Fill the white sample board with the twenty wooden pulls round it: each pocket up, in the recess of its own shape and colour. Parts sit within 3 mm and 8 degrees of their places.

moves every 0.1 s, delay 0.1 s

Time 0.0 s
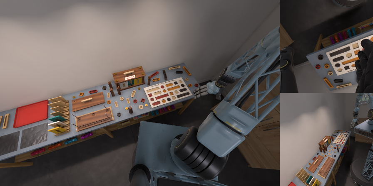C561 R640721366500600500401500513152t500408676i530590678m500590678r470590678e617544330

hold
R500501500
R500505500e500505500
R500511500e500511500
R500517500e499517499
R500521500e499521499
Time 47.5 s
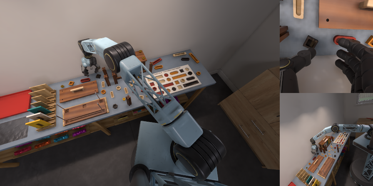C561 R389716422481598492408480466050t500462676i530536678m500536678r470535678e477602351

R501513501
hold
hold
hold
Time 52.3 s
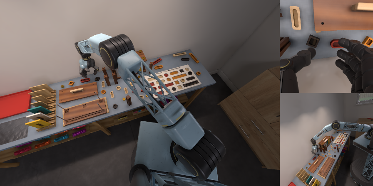C561 R389708415483598497404483479051t500462676i530536678m500536678r470536678e476587346

R508506503500529491500
R509524502499529491500
R509535502498527492500
R511538503498520494500
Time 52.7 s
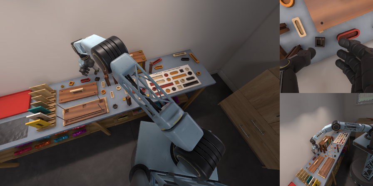C561 R392709415493600501402493516051t500462676i530536678m500536678r470536678e469589340

R511532504499513496500
R509523503500506498500
R506516501
R502509500
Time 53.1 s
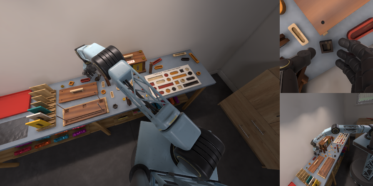C561 R397722417500600500407500537051t500462676i530536678m500536678r470536678e466600341

hold
hold
hold
hold
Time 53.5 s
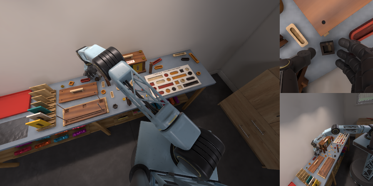C561 R397725417500600500407500537051t500462676i530536678m500536678r470536678e466601341

R501505501
R501510501
R501514501
R500515500
R501512499
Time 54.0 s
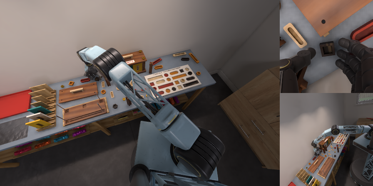C561 R397728417500600500407500537051t500462676i530536678m500536678r470536678e466604342

R500508500
R500503500
hold
hold
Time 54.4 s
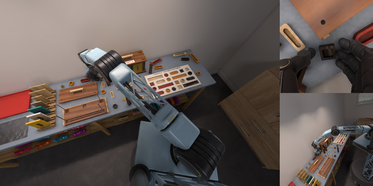C561 R397732417500600500407500537051t500462676i530536678m500536678r470536678e466607342

hold
Rt500503500i500497500m500496500r500496500
Rt500506500i500493500m500493500r500492500
Rt500510500i500490500m500490500r500489500
Rt500501500i500499500m500499500r500499500
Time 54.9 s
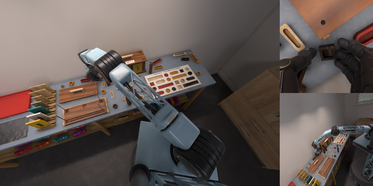C561 R397732417500600500407500537044t500465676i530532678m500532678r470532678e466606342

Rt500504499i500498499m500498499r500498499
Rt500499500i500498500m500499500r500497500
Ri500495500m500499500r500495500
hold
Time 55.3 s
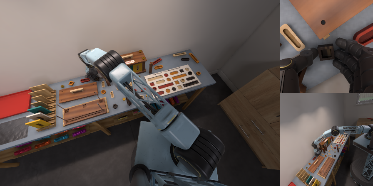C561 R397732417500600500407500537038t500468675i530529678m500529678r470527678e466606342

Ri500501500r500499500
Rt500504500i500500499m500497500r500499500
Rt500507499i500499500m500496499r500498499
Ri500497500m500496499r500497499
R500493500t500506499i500497500m500495499r500497499
R500481500m500494499r500497500e499486495
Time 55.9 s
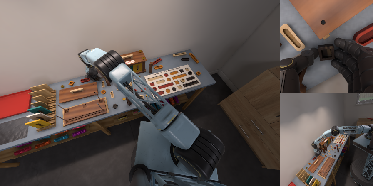C561 R397732417500600500407500537035t500470676i530526678m500529678r470524678e466606342

R501463500t500505499i500498500m500493499r500498500
R502447499r500498500
R504435500t500505499i500498500m500492498
R505429500500501500500
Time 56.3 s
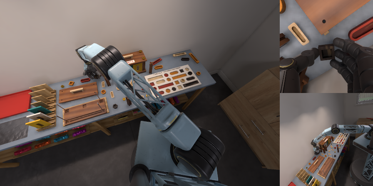C561 R398719417500600500407500537035t500471676i530523678m500529679r470521677e467597340

R512429500500503500500t500506499m500491498r500499500
R522434500500505499500
R537443501499507499500
R551455502499510500500e526448489
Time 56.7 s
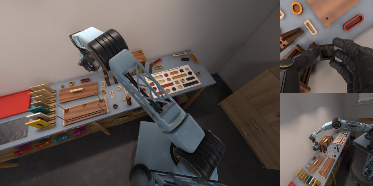C561 R402692417499600501408499540034t500472676i530522678m500529679r470520677e472576336

R563465503499512500500
R568471503499513499500
R570475504499513499500
R572481506499513499500
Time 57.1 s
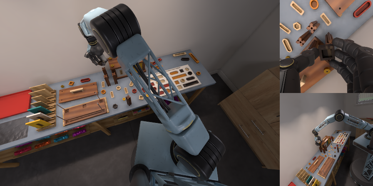C561 R425676418499600501415499553034t500472676i530522678m500529679r470520677e484555332

R573485506500512499500
R573489506500512499500
R573495506500512500500e528479498
R573502508499512500500
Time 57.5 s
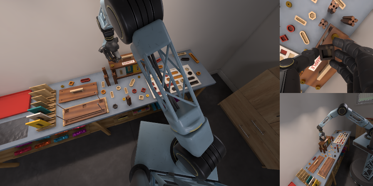C561 R453670421499600501426499567034t500472676i530522678m500529679r470520677e498542330

R572509508499511499500
R572513508499511499500
R572515508500511499500
R572515508500511500500
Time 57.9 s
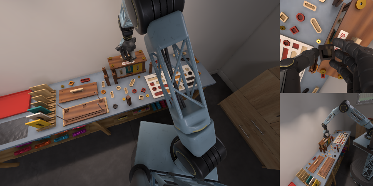C561 R482672424499600500438500578034t500472676i530522678m500529679r470520677e509537332

R571515509500510500500t500505499e524501513
R571516509500510500500e523503514
R571518509500509499500
R571519509500509499500
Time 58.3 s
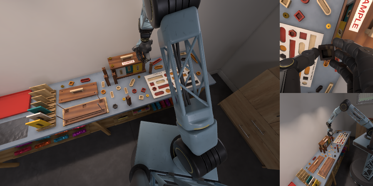C561 R510679428499600500450499586034t500471676i530522678m500529679r470520677e519537338

R570521510500509500500
R569523510500509500500
R567526510500509500500
R566530510500509499500e527520524
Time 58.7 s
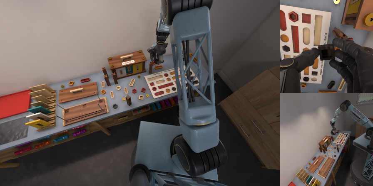C561 R538687432499600500461500592034t500471676i530522678m500529679r470520677e531541346

R565533510501508499500e527523525
R564535509501508500500t500505499m500492498e530526525
R564534509500508500500
R564534510500508500500
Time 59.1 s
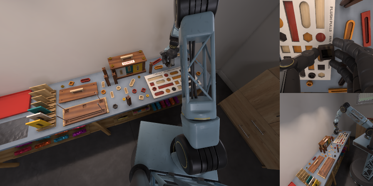C561 R565700436500600500472500596034t500471676i530522678m500529679r470520677e543550356

R563534510501507499500
R562535510501507500500
R556531509501506500500
R547527508501505500500
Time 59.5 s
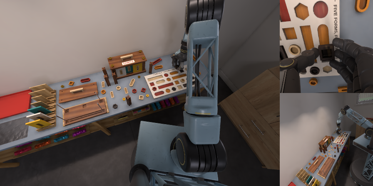C561 R590714441500600500482500598034t500471676i530522678m500529679r470520677e557563366

R531522505501503499500t500504498m500493498
R515519502
R504513501
R500507500t500505499m500492498
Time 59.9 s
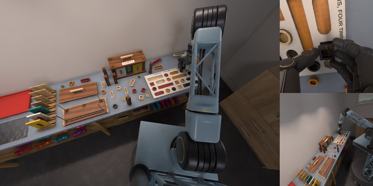C561 R604724443500600500487500599035t500471676i530522678m500529679r470520677e567573370

R500501500500501500500t500506499i500499500
hold
R499499500500500500500m500491498r500499500
hold
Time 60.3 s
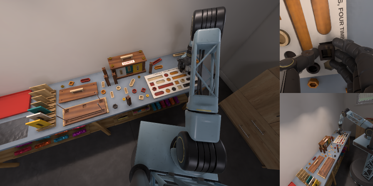C561 R604726443500600500488500599034t500471676i530522678m500529679r470520677e567574371

R499501501500497500500
R498504502500496500500
R498505502
R499504501500499500500m500492498r500501500
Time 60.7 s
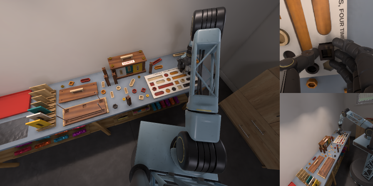C561 R604726443500600500484500599034t500471676i530522678m500529679r470519677e567574371

Rt500505499
hold
hold
Rt500504499m500494499
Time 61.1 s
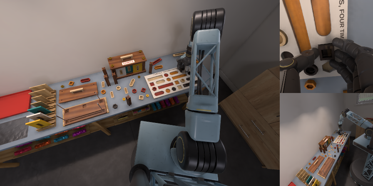C561 R603727444500600500484500599034t500471676i530522678m500529679r470520677e567575371

Rt500501500m500498500
Rt500499500i500501500m500501500
Rr500501500
Rt500499500i500502500m500501500
Rt500499500i500502500m500501500r500502500
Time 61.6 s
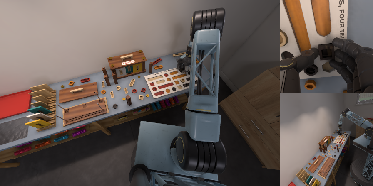C561 R603727444500600500484500599037t500470676i530522678m500530679r470520677e567575371

Rt500497500i500504500m500503500r500504500
Rt500494499i500508500m500506499r500509500
Ri500508500r500510500
Rt500498499m500502499
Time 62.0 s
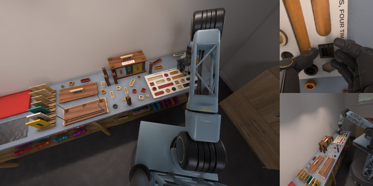C561 R603727444500600500484500599042t500467676i530526678m500533679r470524677e567575371

Rm500499500r500505501
R500494499t500500501i500502500r500503501e496496499
R500484499e495489495
R498475492t500499500m500499500r500502500e494478490
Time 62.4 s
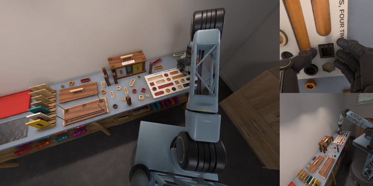C561 R603727443500600500484500599046t500465675i530532678m500534678r470532678e567575371

R495473480r500501500e494469485
R491474464e492461480
R487476451e491456475
R486481449500500500500
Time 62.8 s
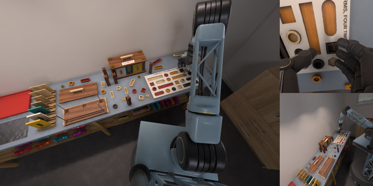C561 R601717436500600500483500599046t500464676i530533678m500534678r470533678e564564365

R488488455
R492495470
R496499486
hold
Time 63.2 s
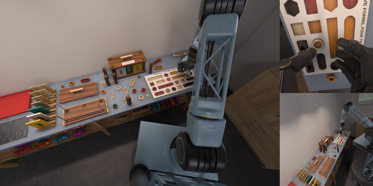C561 R597711419500600501484499599046t500464676i530533678m500534678r470533678e563550357

hold
R500500500
B500500499
B500500493
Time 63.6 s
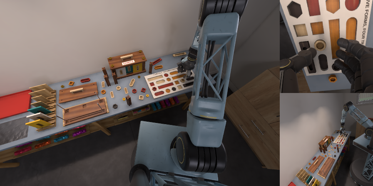C561 R597711418500600500483500599046t500464676i530533678m500534678r470533678e563550357

B500500480
B500500464
R503500499 B500500450
B500500439
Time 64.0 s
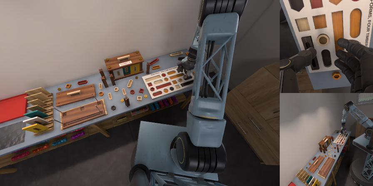C561 R597711418500600500484500599046t500464676i530533678m500534678r470533678e563550357

B500500431
R501500500 B500500426
B500500426
B500500429
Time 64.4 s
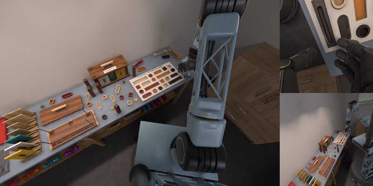C561 R597711418500600500484500599046t500464676i530533678m500534678r470533678e563550357

B500500436
B500500445
B500500458
R498500500 B500500472
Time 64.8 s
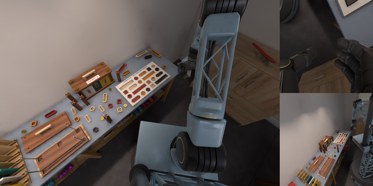C561 R597712418500600500484500599046t500464676i530533678m500534678r470533678e563550357

B501500487
R497499500 B510500497
B525500501
R500501502 B541500501
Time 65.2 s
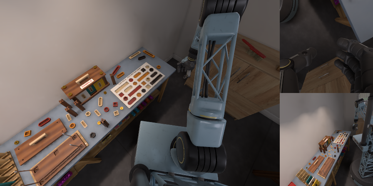C561 R597711418499600501483499599046t500464676i530533678m500534678r470533678e563550357

B548500500
B546500500
B535500500
B519500500
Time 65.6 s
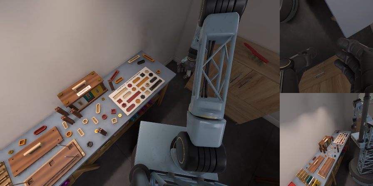C561 R597712418500600500483500599046t500464676i530533678m500534678r470533678e563550356

hold
hold
hold
hold
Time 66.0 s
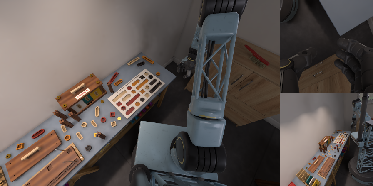C561 R597711418500600500483500599046t500464676i530533678m500534678r470533678e563550357

hold
hold
R488499506500499500500
R474498513500498500500
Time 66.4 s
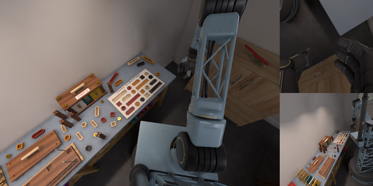C561 R597711418500600500483500599046t500464676i530533678m500534678r470533678e563550357

R456496523500496500500
R445495529500494500500
R436496534500493500500
R432498534500494500500e458513507
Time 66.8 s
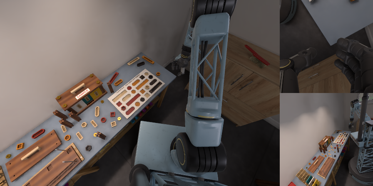C561 R582710426500600500479500598046t500464676i530533678m500534678r470533678e554551358

R432501535500494500500e458517508
R432503535500493500500
R433505535501493500500
R433508535501494500500
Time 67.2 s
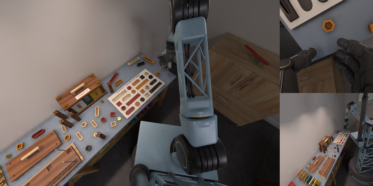C561 R555710439500600499470500595046t500464676i530533678m500534678r470533678e537558361

R433512535501494500500
R433514535500493500500
R434516534500493501500e468540510
R437517533501494501500e471543511
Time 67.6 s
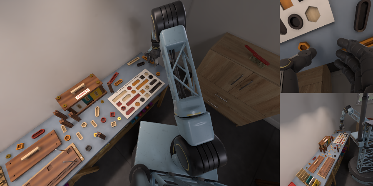C561 R527714453501600499461501592046t500464676i530533678m500534678r470533678e524570365

R446517528501495500500
R457515522501496500500
R474514514
R487513507501499501500
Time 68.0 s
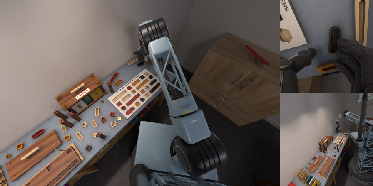C561 R505721464501600499455501589046t500464676i530533678m500534678r470533678e514587369

R498509502
hold
R501500500
hold
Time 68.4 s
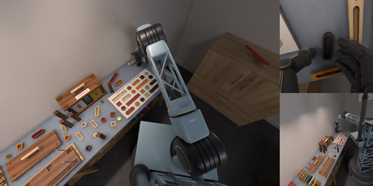C561 R502725466500600500454500589046t500464676i530533678m500534678r470533678e513592370

hold
R501503500
R500507500
R500511500
R500512501
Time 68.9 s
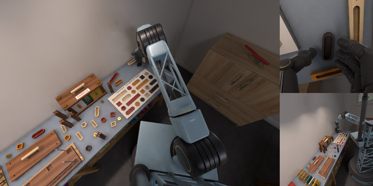C561 R502726466500600500454500589046t500464676i530533678m500534678r470533678e513593370

R500511501
R500511500
R500509500
R500506500
